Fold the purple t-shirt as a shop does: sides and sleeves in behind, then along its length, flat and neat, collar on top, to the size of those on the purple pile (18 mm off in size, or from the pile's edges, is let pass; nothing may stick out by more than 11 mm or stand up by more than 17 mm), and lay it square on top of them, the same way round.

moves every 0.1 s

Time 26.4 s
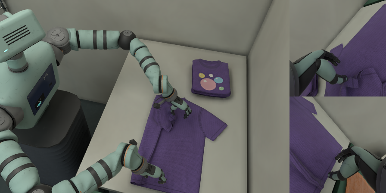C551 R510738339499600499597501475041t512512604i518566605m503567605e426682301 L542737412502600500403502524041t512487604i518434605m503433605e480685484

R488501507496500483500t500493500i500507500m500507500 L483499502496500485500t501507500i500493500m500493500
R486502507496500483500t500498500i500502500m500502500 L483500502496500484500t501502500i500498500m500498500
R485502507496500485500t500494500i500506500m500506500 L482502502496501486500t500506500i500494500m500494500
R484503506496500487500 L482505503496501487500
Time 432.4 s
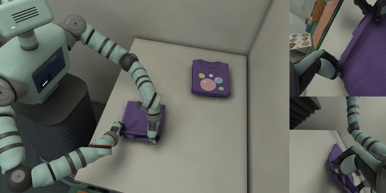C551 R475746394529592527517468593004t512532604i517548605m503549605e399699325 L514747388527596512518483597002t512468603i517453604m503453604e482710472

R499491503498500500500t501510497i500493497 L499490502t502491497i500506498m500502499
R499491503498500500500 L499492502500500499500m500503499
R499492502498500500500i500492497 L500492502500501498500
R499494502498500500500m501496498 L500493502
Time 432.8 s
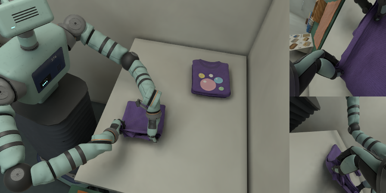C551 R475742395529593523517471594004t512532604i517548605m503549606e400696325 L514743388529595512518482597003t512469604i517453605m503453604e483709473

R499495502 L499495502499500499500
hold
L500498501500500500500
hold
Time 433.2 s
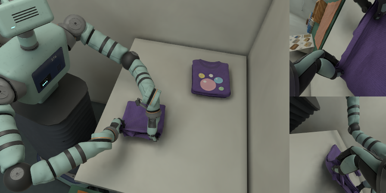C551 R475741395529593522517472594004t513531604i518548605m504548605e400695324 L514742389529595511518483597003t512469604i517453605m503453604e483708473

L499498501
R499498501
R499495502499500500500 L499495502
R499491503 L499491502500500499500
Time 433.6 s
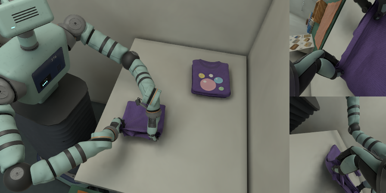C551 R475740395529593522517473595004t513531604i518548605m504548605e401694324 L514741389530595512518483597003t512469604i517453605m503453604e484708473

R500488503 L500487502
R500486503499500501500 L500485503499500499500
R500484504 L500484503499500499500
R500483505499500500500 L500484504499500498500
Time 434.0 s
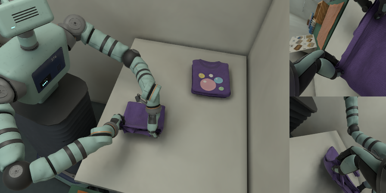C551 R475735396528594521517474595004t513531604i518548605m504548605e402690324 L514736389531594511518483597003t512469604i517453605m503453604e485706474

R500482505 L500482505
R500481505499499500500 L500480505499500499500
R501480506 L500479505499500498500
R501479507499500500500 L501479506
